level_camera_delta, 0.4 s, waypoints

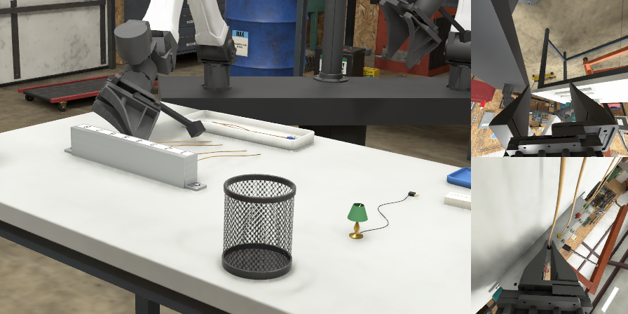R -143 362 1215, -11 36 -93, 49 -79 -37, 8. L 359 279 1645, -61 78 -11, 33 13 -93, 75. Camera 389, 1 30 96, 100 -3 0

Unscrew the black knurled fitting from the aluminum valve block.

R500500500526501533496 L500500500
